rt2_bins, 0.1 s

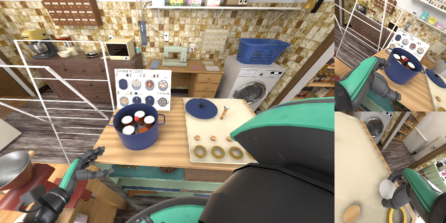R 92 -740 45, 0 -1 -100, 0 -100 1, 59, tips 15 9 124, 24 84 125, 6 83 125, -10 41 61, -22 39 56. L 356 57 174, 13 -87 -47, -99 -14 -1, 90, tips 15 6 124, 21 -99 126, 4 -100 125, -12 -100 122, -28 -100 105. Base. Head -32 42. Camera 77 -44 598, 62 -39 -68, -52 -85 1

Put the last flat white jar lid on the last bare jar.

0 128 128 147 128 128 128 137 128 128 128 128 128 128 128 128 128 128 128 128 128 128 128 128 128 128 128 128 128 16 128 128 128 128 128 128 128 128 128 128 128 128 128 128 128 128 128 128 128 128
